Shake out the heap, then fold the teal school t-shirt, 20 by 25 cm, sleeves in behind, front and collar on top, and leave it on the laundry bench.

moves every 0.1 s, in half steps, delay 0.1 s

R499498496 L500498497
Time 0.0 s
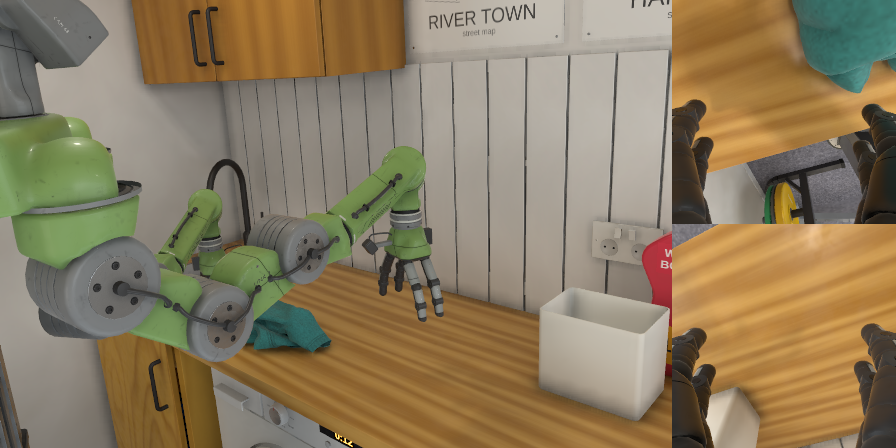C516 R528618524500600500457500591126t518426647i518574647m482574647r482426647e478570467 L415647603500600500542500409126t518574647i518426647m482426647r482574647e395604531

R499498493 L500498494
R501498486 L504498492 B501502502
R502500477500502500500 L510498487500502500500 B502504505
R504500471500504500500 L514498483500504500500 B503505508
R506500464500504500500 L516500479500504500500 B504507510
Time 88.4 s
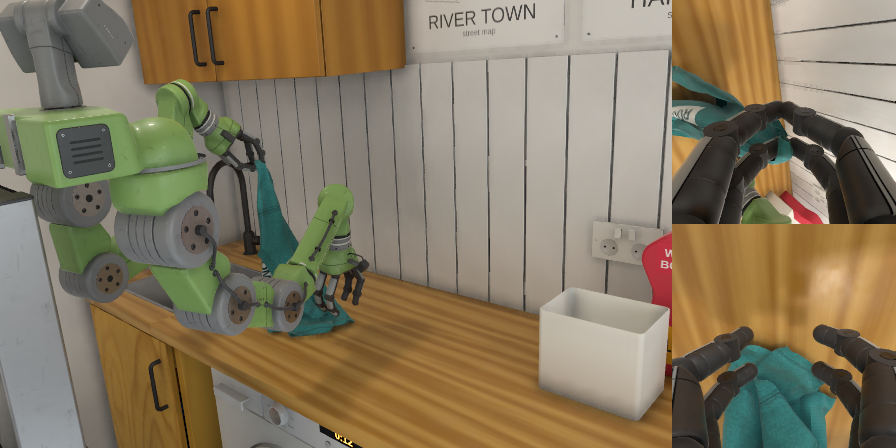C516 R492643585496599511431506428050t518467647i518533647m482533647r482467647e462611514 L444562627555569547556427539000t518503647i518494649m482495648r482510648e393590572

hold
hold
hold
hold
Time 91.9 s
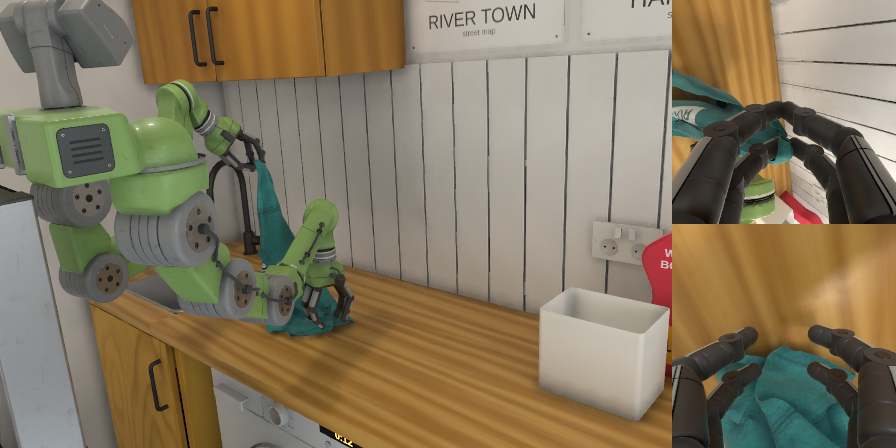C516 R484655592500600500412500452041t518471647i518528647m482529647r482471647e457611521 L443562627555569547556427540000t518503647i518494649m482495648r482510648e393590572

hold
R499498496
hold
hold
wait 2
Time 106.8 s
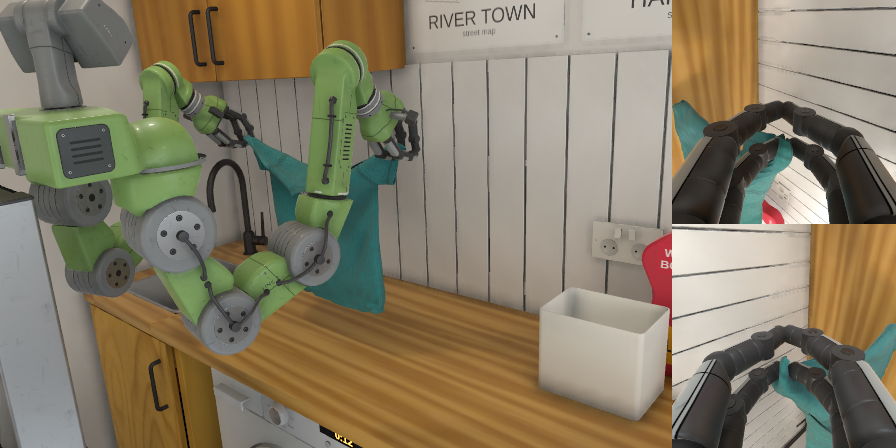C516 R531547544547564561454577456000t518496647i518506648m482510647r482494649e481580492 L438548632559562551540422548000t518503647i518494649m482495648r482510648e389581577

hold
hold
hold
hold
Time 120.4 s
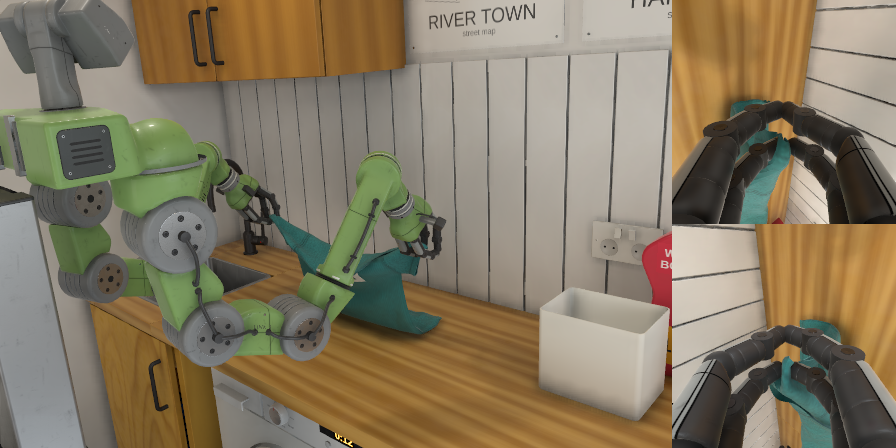C516 R539605552538576552445564446000t518496647i518506648m482510647r482493649e472614488 L445605640550576541550436558000t518503647i518494649m482495648r482510648e388615569

R452560449481498518500 L453562451481502518500
R452560449480498517500 L450562450481502518500
R452562449480500517500 L450562450481502518500
R450562450481500518500e471514478 L452560449481502518500
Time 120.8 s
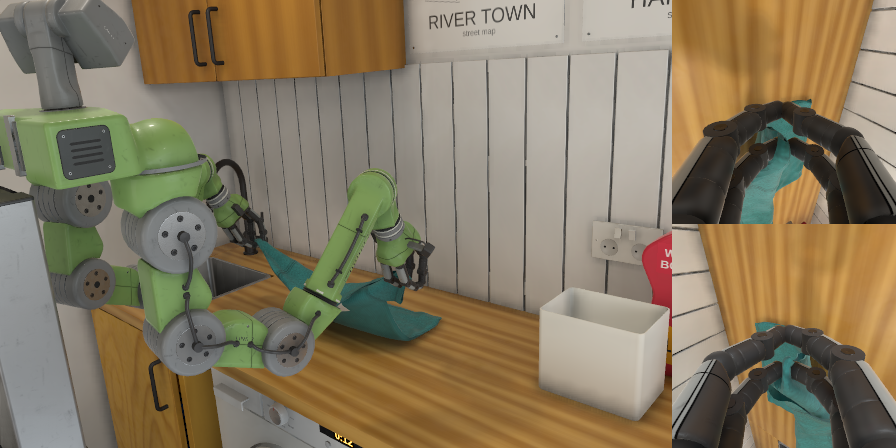C516 R529618541528586542439550438000t518496647i518506648m482510647r482494649e464617482 L435618630540586530558450565000t518503647i518494649m482495648r482510648e382618561

R453560451481498518500 L453560451481500518500
R461552457483498517500 L460552458483500517500
R469542466486498514500 L469542466485502513500
R482524481491500508500 L480524480
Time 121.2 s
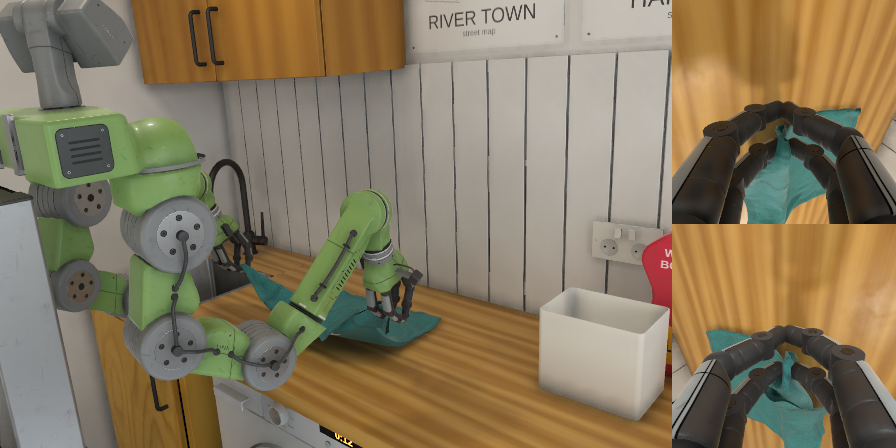C516 R520630532517593531434535433000t518496647i518506648m482510647r482494648e458619477 L426630620530593519563465569000t518503647i518494649m482495648r482510648e378618553

R491510492 L491510492497500503500
hold
hold
Re491478492 Le494468487
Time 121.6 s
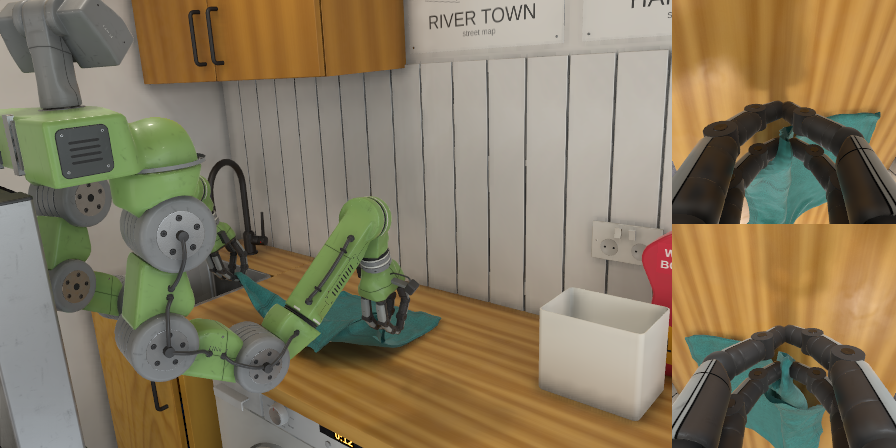C516 R518632530515595529434531432000t518496647i518506648m482510647r482494648e458619477 L424632618528594517564468570000t518503647i518494649m482495648r482510648e377618552

hold
hold
hold
hold
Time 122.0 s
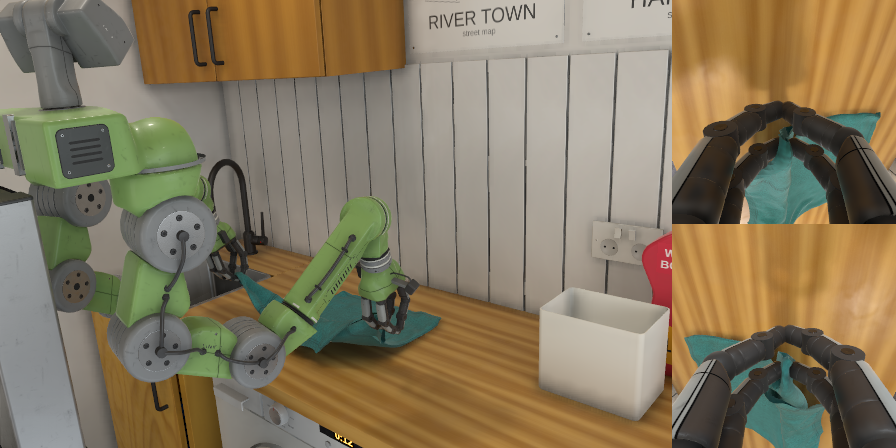C516 R518632530515595528434531432000t518496647i518506648m482510647r482494648e456616476 L424632618528594517564468570000t518503647i518494649m482495648r482510648e377618552

hold
B495500500
B483499500
L496496495500500500500 B466498500
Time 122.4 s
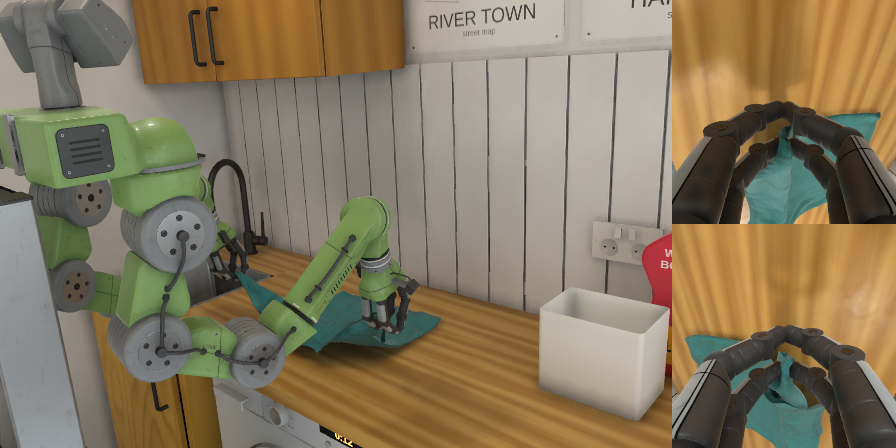C516 R518633530515595528434531432000t518496647i518506648m482510647r482494648e454616474 L424633618528595517564469570000t518503647i518494649m482495648r482510648e376618550

R491492489 B453497500
B446496500
B446496500
B453497500
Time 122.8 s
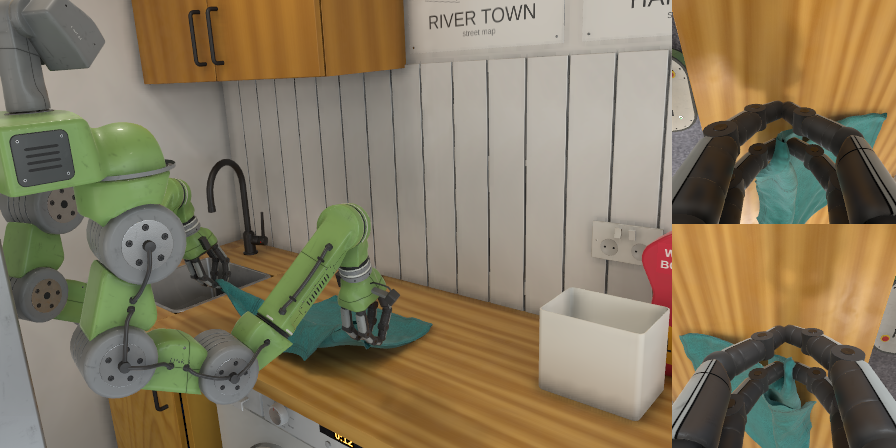C516 R503632514516594529434532432000t518496647i518506648m482510647r482494648e439616458 L409632602528594517564468570000t518503647i518494649m482495648r482510648e361618535

B467498500
B484499500
hold
hold
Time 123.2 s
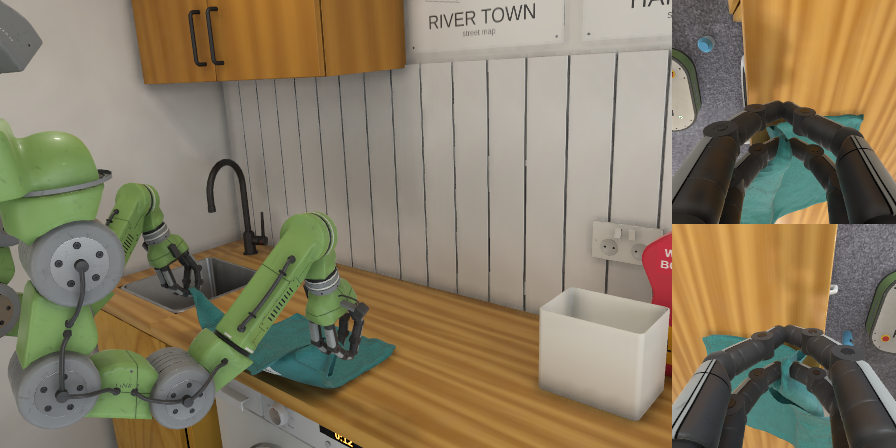C516 R495631505516594529434532432000t518496647i518506648m482510647r482494648e434616452 L401632593528594517564468570000t518503647i518494649m482495648r482510648e355618529

hold
hold
hold
hold
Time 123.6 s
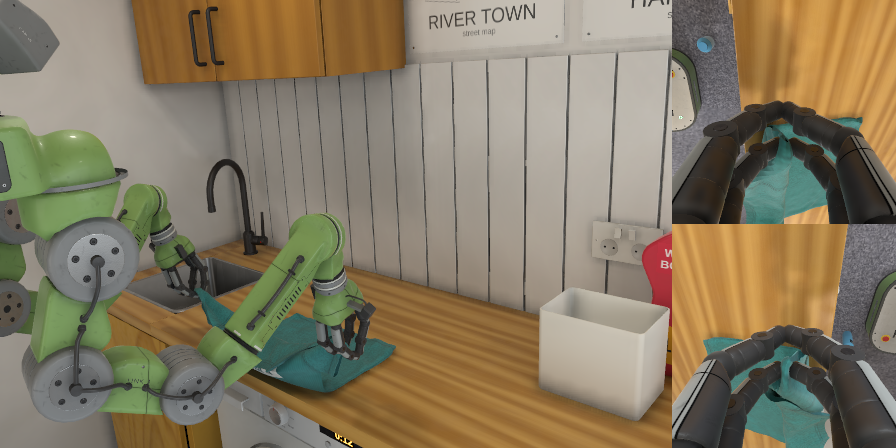C516 R497632507515595528434531432000t518496647i518506648m482510647r482494648e434616452 L403633595528595517564469570000t518503647i518494649m482495648r482510648e355618529

hold
hold
hold
hold
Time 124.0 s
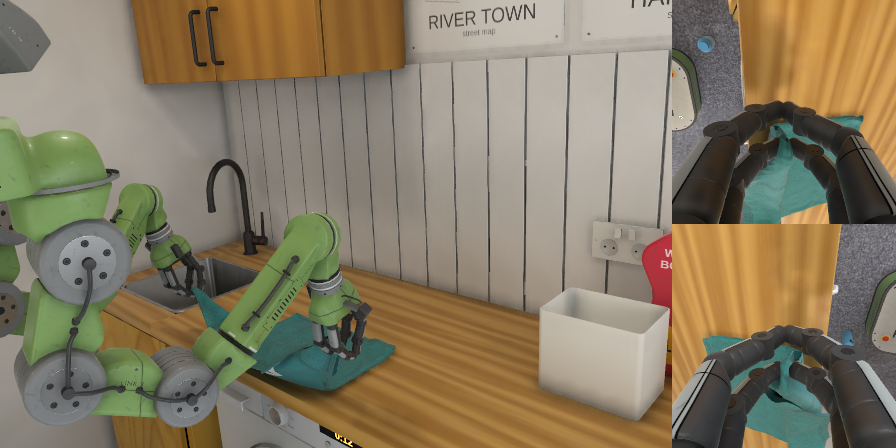C516 R496632507515595529434531432000t518496647i518506648m482510647r482494648e434616452 L402632595528595517564469570000t518503647i518494649m482495648r482510648e355618529

hold
hold
hold
hold
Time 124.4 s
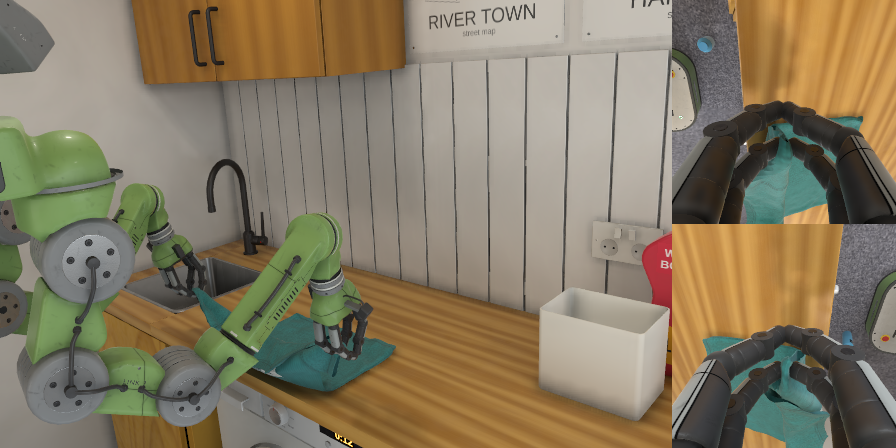C516 R496632506515595528434531432000t518496647i518506648m482510647r482494648e434616452 L402632595528595517564469570000t518503647i518494649m482495648r482510648e355618529

hold
hold
hold
hold
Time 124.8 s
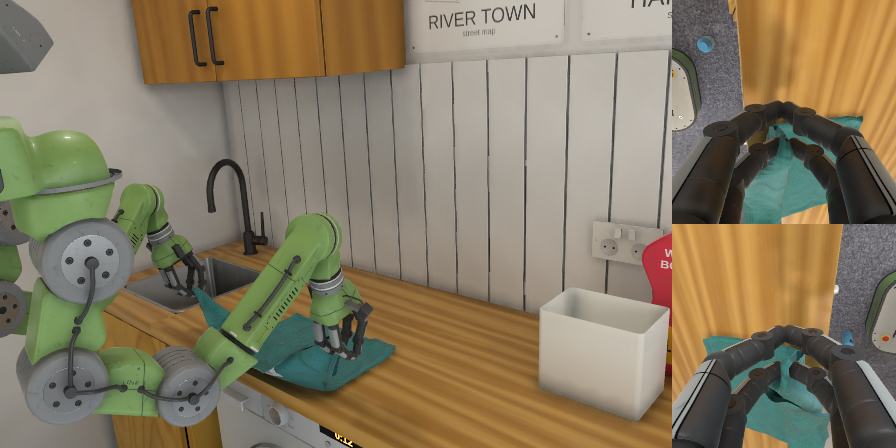C516 R496632507515595528434531432000t518496647i518506648m482510647r482494648e434616452 L402632595528595517564469570000t518503647i518494649m482495648r482510648e355618529

hold
hold
hold
hold
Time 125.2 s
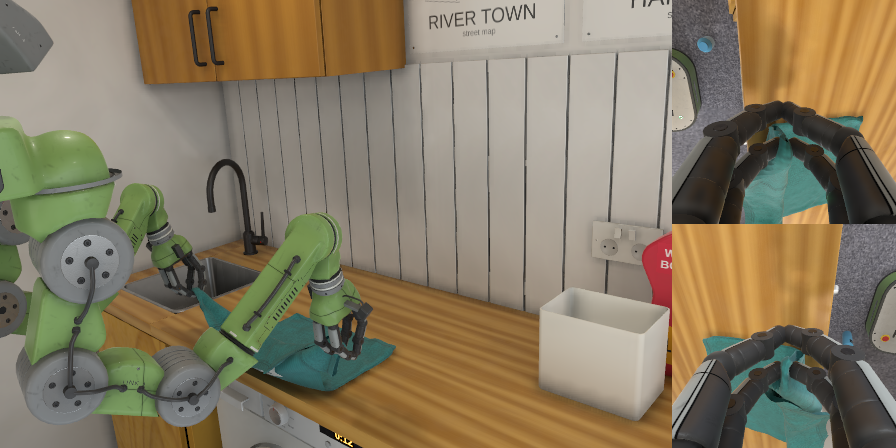C516 R496632506515595529434531432000t518496647i518506648m482510647r482494648e434616452 L402632595528595517564469570000t518503647i518494649m482495648r482510648e355618529

hold
hold
hold
hold
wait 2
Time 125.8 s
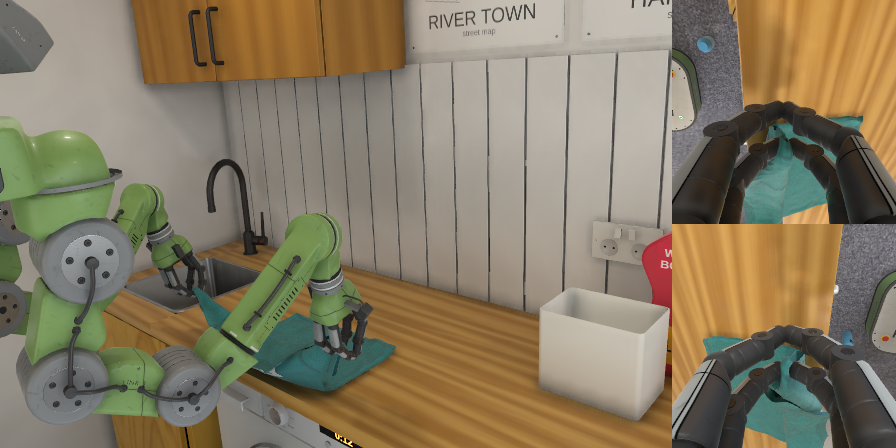C516 R496632507515595528434531432000t518496647i518506648m482510647r482494648e434616452 L402632595528595517564469570000t518503647i518494649m482495648r482510648e355618529

hold
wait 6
R503484495505502496500 L506486498505500496500
R508468491508502491500 L514468498508502491500e502494499
R514452488512504487500 L526450499512504487500e502486499
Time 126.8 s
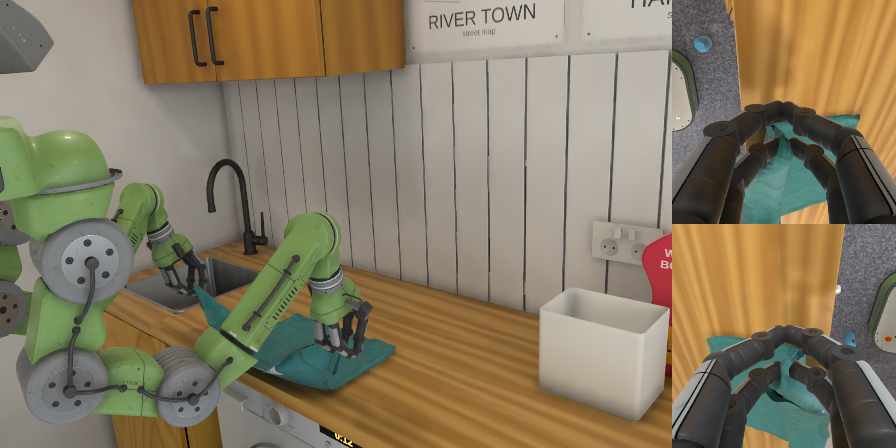C516 R497629506518593531434535434000t518496647i518506648m482510647r482494648e434616452 L404630595531593519563465569000t518503647i518494649m482495648r482510648e355618529

R519440489517506483500 L533438501517504483500e504484499
R524432491519506482500 L535432502519504482500
R525432492517504483500 L535430504517504480500
R526432497517504483500 L536432509516502481500
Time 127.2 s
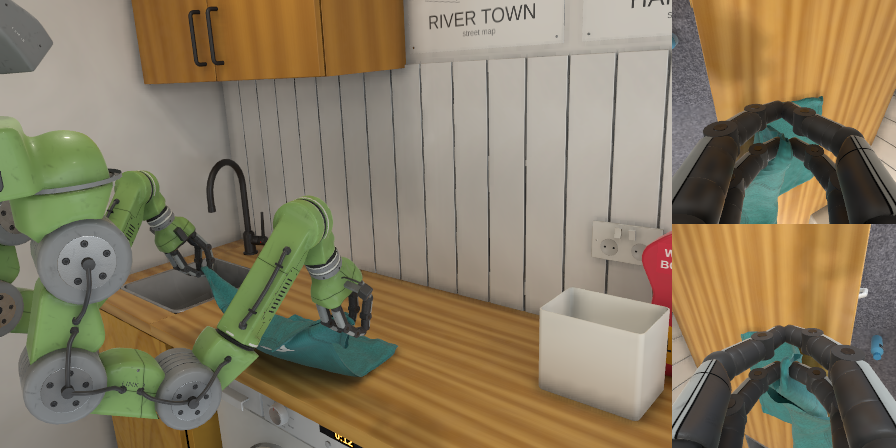C516 R502616505531586541437551441000t518496647i518506648m482510647r482494648e436616451 L411616596542586529560449562000t518503647i518494649m482495648r482510648e357615530

R527434501516504484500 L536434512516502484500
R527434504516504484500 L536434514516502484500
R524432506516502484500 L535432517516502484500
R522432510514502486500 L532432520513500484500
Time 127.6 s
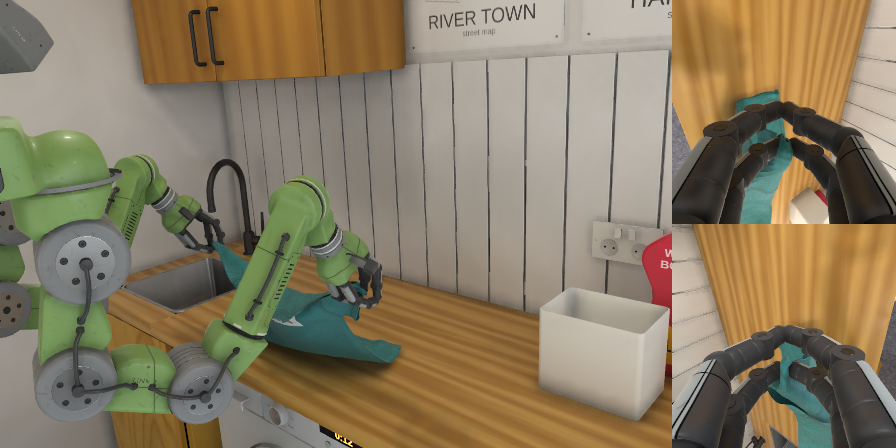C516 R508602506541577549442564449000t518496647i518506648m482510647r482494649e441614453 L419602600552577538555437555000t518503647i518494649m482495648r482510648e361613534

R522432513512502487500 L531432521511500485500
R523432518511502488500 L527432522511500488500
R524432519509500489500 L528430524509500489500
R525430523509500489500 L526430525509498489500
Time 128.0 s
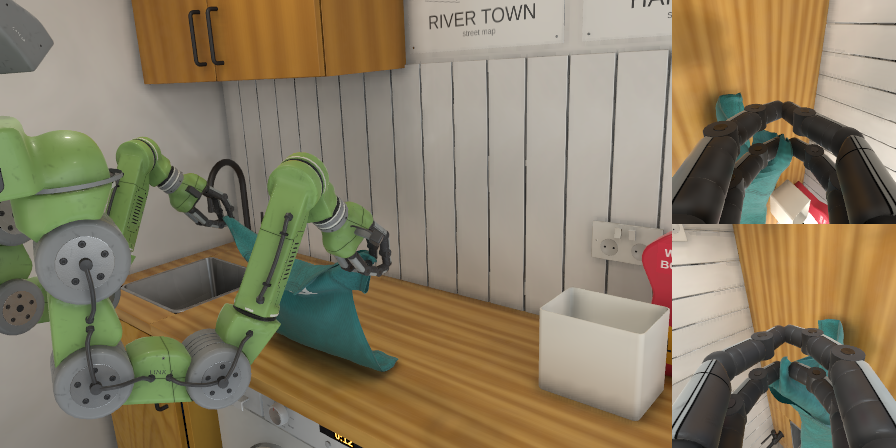C516 R514588510547569555447572455000t518496647i518506648m482510647r482494649e448609456 L426588605558570543549429550000t518503647i518494649m482495648r482510648e366607541

R528432524508500491500 L526432525509498489500
R529434528508500491500 L528434526509500489500
R531436531508500491500 L530436530508500491500
R535440536511500491500 L534442531508500491500
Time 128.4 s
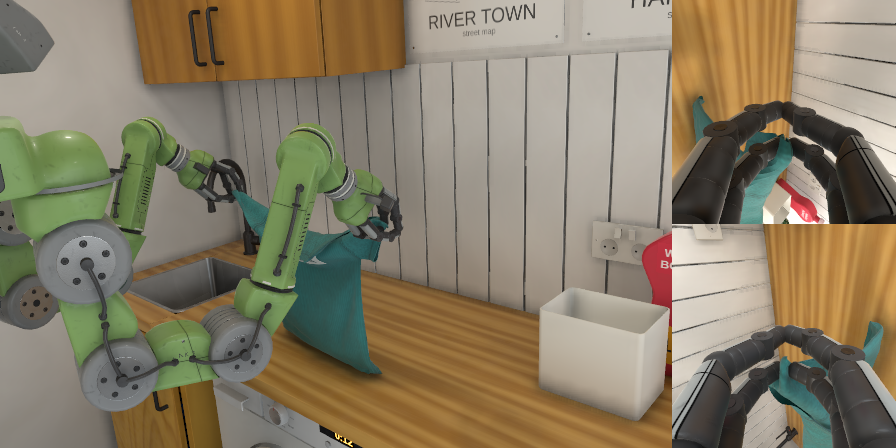C516 R520574516551563558451577459000t518496647i518506648m482510647r482494649e456602462 L433574611562563547544423546000t518503647i518494649m482495648r482510648e371600549

R539446537511502491500 L537448534509498489500
R546460542511502488500e517488514 L544460539511498488500e534492534
R552470546512502487500e504492507 L547468544512498487500e533500533
R551478548512500487500e500494503 L550478547512500487500e529504528
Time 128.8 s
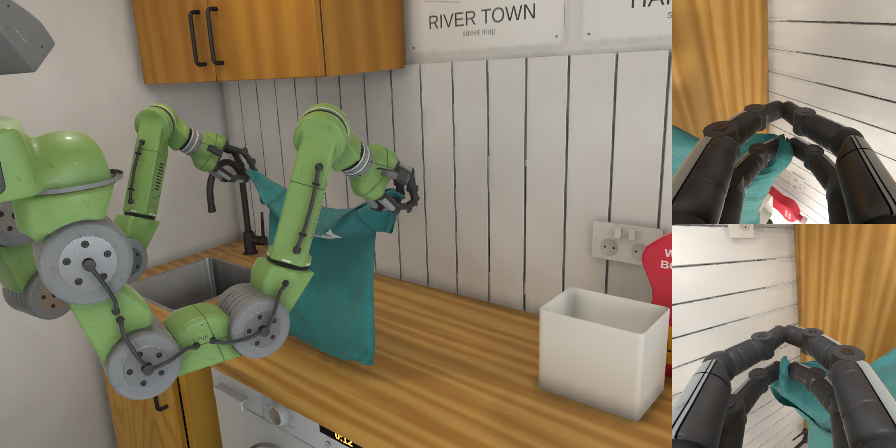C516 R530565526556555562456583465000t518496647i518506648m482510647r482493649e461596466 L442565620566556551538417541000t518503647i518494649m482495648r482510648e378596556

R553482550512500487500 L553484550512500487500
R554490549512500487500 L555490550512498487500
R555492550512502487500 L555492550512498487500
R555494550511502488500 L555494550511498488500
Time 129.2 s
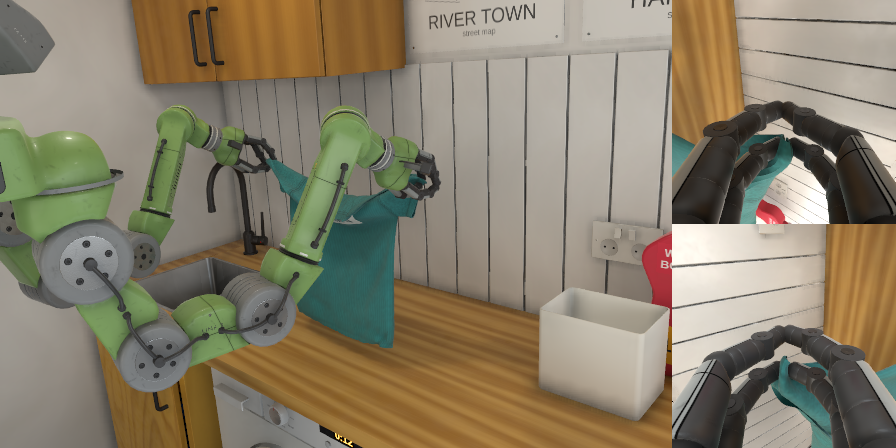C516 R542562537560546566463589472000t518496647i518506648m482510647r482493649e464594470 L454562631570546555531411535000t518503647i518494649m482495648r482510648e383596560

R554496549511500488500 L554496549511498488500
R545498541509500489500 L544498539509500489500
R532500528506502492500 L530500527506500492500
R515498511 L513500512
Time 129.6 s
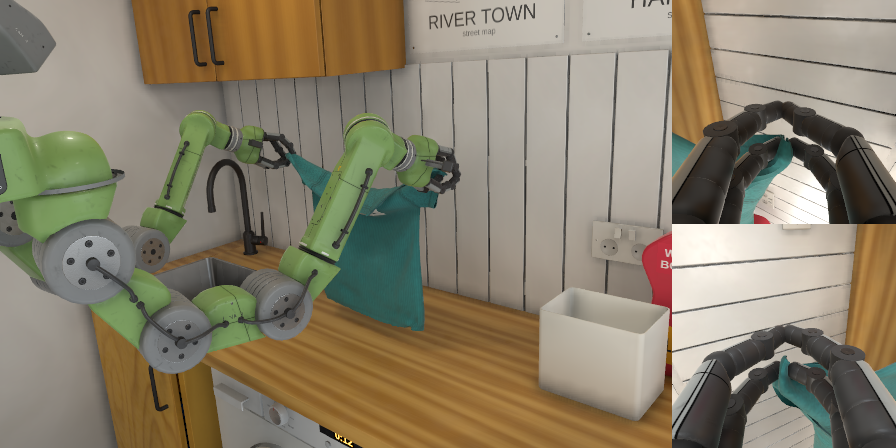C516 R552562546563538568469592477000t518496647i518506648m482509646r482493649e470595475 L464562640572539558525408530000t518503647i518494649m482495648r482510648e386594563

R501498502503500497500
hold
L497496497502500499500
hold
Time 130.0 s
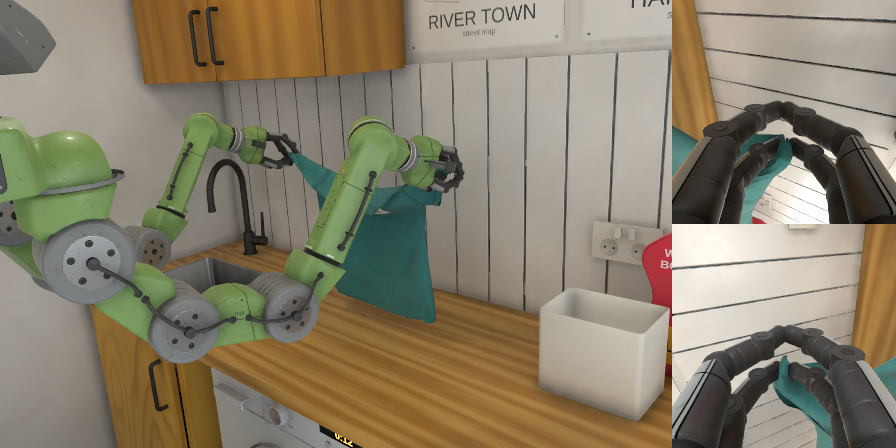C516 R552561547563537568470593478000t518496647i518506648m482509646r482493649e471597476 L464561641572537558524408529000t518503647i518494649m482495648r482510648e386594563

R499500498 L499500498
hold
B503500501
B511501503
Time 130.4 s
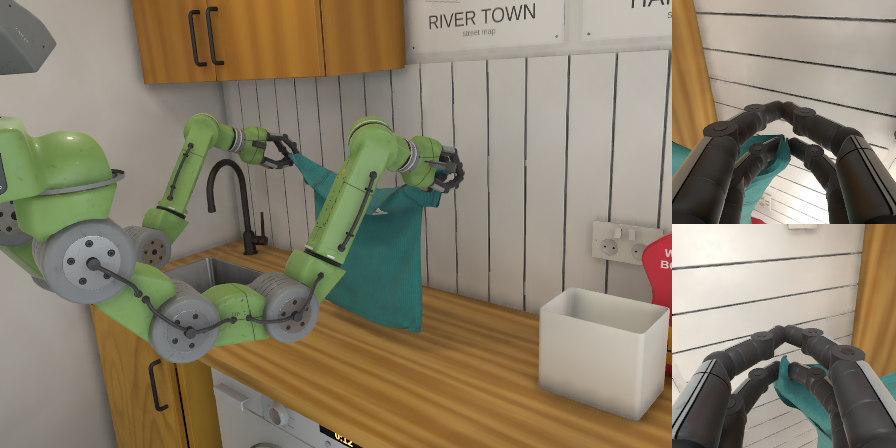C516 R553562547563537568470593478000t518496647i518506648m482509646r482493649e471597476 L464562641572537558524407529000t518503647i518494649m482495648r482510648e386595563

B522501507
B532502510
B539502512
B543503513
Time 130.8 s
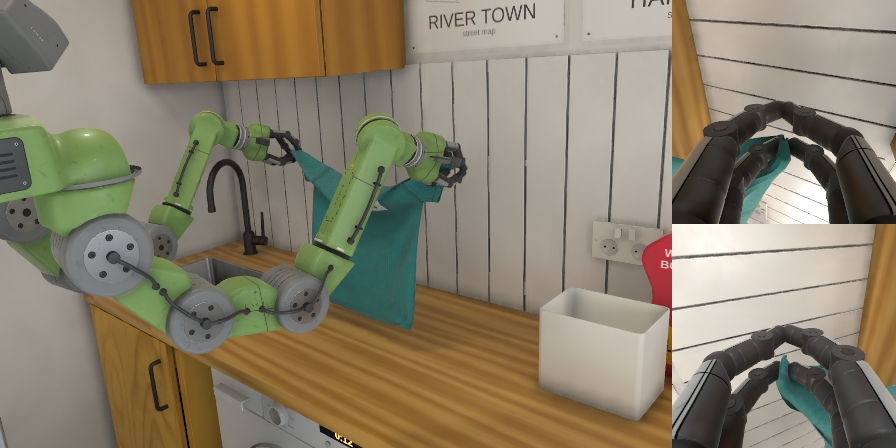C516 R558562560561537570470593477000t518496647i518506648m482509646r482493649e479597488 L468561652571537560524407530000t518503647i518494649m482495648r482510648e392594572

B543503514
B540503513
B534502511
B526502508
